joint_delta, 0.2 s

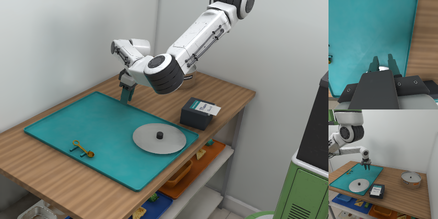R joints -90 64 112 118 -49 -77 -49, 652 127 110, 18 4 -98, 22 -97 0, 28. Torso joints 563. Base. Camera -203 1237 893, 45 -74 -50, -82 -56 10

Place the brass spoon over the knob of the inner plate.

R432541516479479579594500 B500500500
